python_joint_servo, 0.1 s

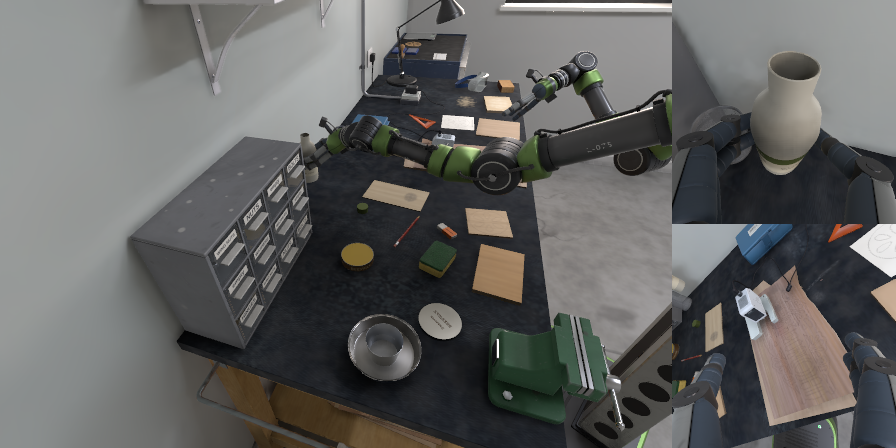R joints 24 12 113 77 -103 88, 579 -236 180, 55 40 -73, 13 -91 -39, 126, tips 0 -75 146, 12 74 147, -12 74 147. L joints 11 48 47 31 -34 78, 912 406 155, 67 52 -53, 61 -79 0, 55, tips 0 36 145, 12 -35 146, -12 -36 146. Torso joints 664. Camera 137 982 697, 57 -50 -65, -69 -73 -5
right.servo_j([0.417, 0.215, 1.980, 1.341, -1.794, 1.535])
right.gripper.move(0.126)
right.move_thumb(0.000, -0.075, 0.146)
right.move_index(0.012, 0.074, 0.147)
right.move_middle(-0.012, 0.074, 0.147)
left.servo_j([0.195, 0.836, 0.823, 0.537, -0.589, 1.363])
left.gripper.move(0.055)
left.move_thumb(0.000, 0.036, 0.145)
left.move_index(0.012, -0.035, 0.146)
left.move_middle(-0.012, -0.036, 0.146)
torso.move(0.664)

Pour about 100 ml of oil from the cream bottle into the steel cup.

right.servo_j([0.417, 0.216, 1.981, 1.341, -1.795, 1.537])
left.servo_j([0.195, 0.836, 0.825, 0.535, -0.591, 1.365])
left.gripper.move(0.040)
left.move_thumb(0.000, 0.018, 0.141)
left.move_index(0.012, -0.020, 0.144)
left.move_middle(-0.012, -0.021, 0.143)
